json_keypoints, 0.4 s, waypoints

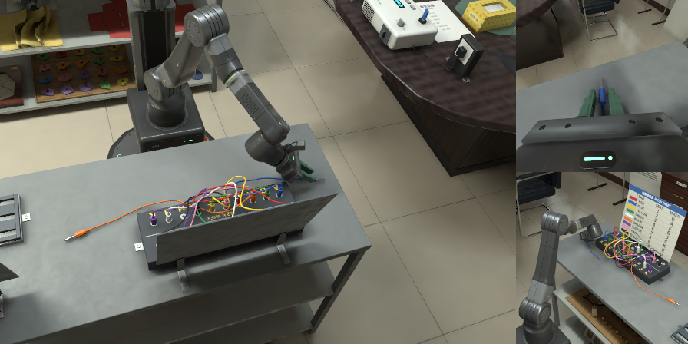R 608 344 32, 21 76 -62, 96 -27 0, 23. Base. Camera 1375 -250 1232, -54 29 -79, 33 94 12
{"arm": {"points": [583.1, 253.1, 106.7, 587.7, 349.6, 32.5, 628.8, 338.2, 32.4]}, "base": [0.0, 0.0, 0.000]}

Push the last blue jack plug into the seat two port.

{"arm": {"points": [582.8, 253.5, 92.5, 587.3, 350.1, 18.2, 628.5, 338.7, 18.2]}, "base": [-0.1, 0.0, 0.000]}
